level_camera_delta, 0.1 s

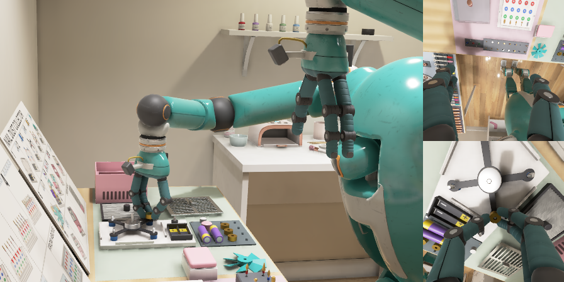R -119 440 1261, 0 100 1, -79 -1 61, 9, tips 0 -13 145, 12 14 146, -12 13 146. L 161 163 834, 0 100 0, -25 0 97, 126, tips 0 75 145, 12 -74 147, -12 -74 147. Base. Camera 481, 1 21 98, 100 -4 0

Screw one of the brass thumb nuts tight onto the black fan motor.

R499499499500553501491t500511495i500493497m500491496 L500500500 B500500500
